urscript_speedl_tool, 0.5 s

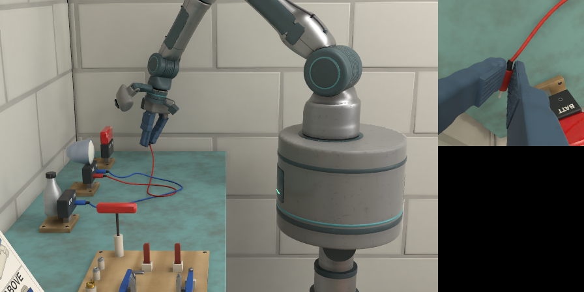R -234 484 1877, -25 97 -5, -66 -20 -72, 7. Base. Camera 552, 0 26 97, 100 0 0

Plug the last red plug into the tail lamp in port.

speedl(in_tool([-0.023, 0.045, 0.029, 0.25, 0.32, -1.27]), a=5)
rq_move(254)
set_base([0.000, 0.000, 0.000])
